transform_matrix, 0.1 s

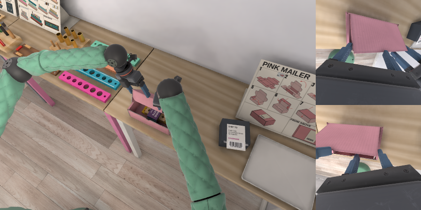R 845 -121 162, 15 20 -97, 48 -87 -11, 54. L 828 24 173, 6 -35 -93, 14 -92 36, 90. Base. Camera 502 -427 959, 36 37 -86, 64 -76 -7
right matrix: 0.864 0.482 0.147 0.845 0.451 -0.870 0.201 -0.121 0.225 -0.107 -0.969 0.162; gripper: 0.054
left matrix: 0.989 0.140 0.056 0.828 0.151 -0.923 -0.354 0.024 0.003 0.358 -0.934 0.173; gripper: 0.090
base: 0.000 0.000 0.000

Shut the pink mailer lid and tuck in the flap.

right matrix: 0.823 0.512 0.245 0.825 0.478 -0.858 0.188 -0.120 0.307 -0.038 -0.951 0.135; gripper: 0.050
left matrix: 0.976 0.208 0.071 0.814 0.220 -0.929 -0.299 0.009 0.004 0.308 -0.952 0.149; gripper: 0.087
